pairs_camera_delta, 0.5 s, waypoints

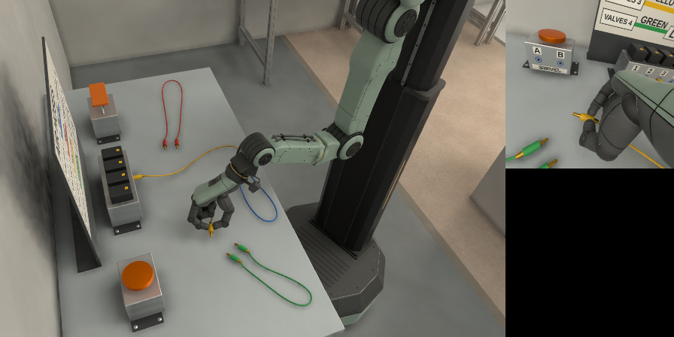R -118 166 1162, -4 90 43, -100 -1 -7, 0, tips 22 40 128, 25 67 131, 8 53 77, -14 50 69. Base. Camera 1013, 5 -67 -74

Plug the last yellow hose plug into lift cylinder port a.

position x=-3 y=-9 z=+0 rotation rx=+0.0 ry=+0.7 rz=+0.6 grip=-1 thumb thumb_x=+0 thumb_y=+5 thumb_z=-2 index index_x=+1 index_y=-5 index_z=-3 middle middle_x=+0 middle_y=+0 middle_z=-1 ring ring_x=+0 ring_y=+1 ring_z=-2
